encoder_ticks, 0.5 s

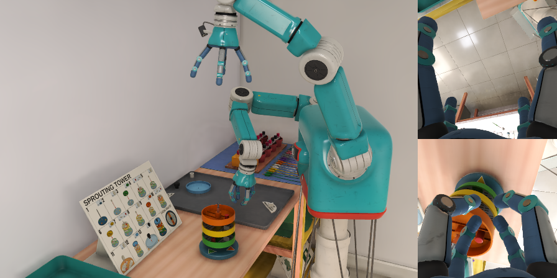R joints 100 22 -95 109 85 -74 -7, 347 -16 184, 17 -10 -98, -40 90 -16, 25, tips 0 -19 123, 20 0 123, 0 19 123, -19 0 123. L joints 161 52 -145 48 -29 116 -82, 395 334 716, 9 0 -100, 0 -100 0, 126, tips 0 73 123, 73 0 123, 0 -73 123, -73 0 123. Torso joints 523. Base. Camera 327 1466 916, 9 -95 -31, -100 -8 -2
3183,2298,966,3293,3013,1201,1970,25,0,-19,123,20,0,123,0,19,123,-19,0,123,3876,2639,394,2598,1716,3368,1119,126,0,73,123,73,0,123,0,-73,123,-73,0,123,523,0,0,2048

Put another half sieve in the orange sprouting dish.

3108,2475,870,3525,2875,1265,1878,23,0,-18,123,18,0,123,0,18,123,-18,0,123,3876,2639,394,2599,1716,3367,1120,126,0,73,123,73,0,123,0,-73,123,-73,0,123,523,0,0,2048
